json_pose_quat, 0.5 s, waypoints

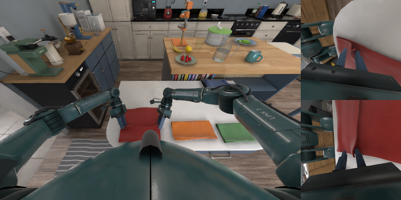R 396 -54 831, -62 28 -74, 79 22 -58, 26. L 396 166 834, -61 -26 -75, 79 -21 -57, 26. Base. Head 0 49. Camera 107 0 1402, 66 0 -75, 0 -100 0
{"right": {"position": [0.396, -0.054, 0.831], "rotation": [0.346, -0.616, -0.700, 0.107], "gripper": 0.026}, "left": {"position": [0.396, 0.166, 0.834], "rotation": [0.112, -0.703, -0.618, 0.335], "gripper": 0.026}, "base": [0.000, 0.000, 0.000], "head": [0.001, 0.852]}

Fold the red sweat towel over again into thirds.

{"right": {"position": [0.444, -0.060, 0.866], "rotation": [0.296, -0.639, -0.704, 0.093], "gripper": 0.042}, "left": {"position": [0.441, 0.171, 0.870], "rotation": [0.094, -0.708, -0.638, 0.289], "gripper": 0.042}}
